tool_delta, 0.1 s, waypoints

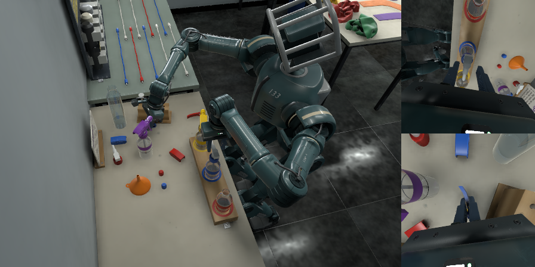R -186 1038 873, -27 95 -15, -49 -1 87, 6. L 92 863 640, 0 100 0, -98 0 -22, 40. Base. Camera 1087, 3 78 63, 100 -4 0

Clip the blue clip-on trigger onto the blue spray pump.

R500500500500500501494 L502498523500500501500 B500500500
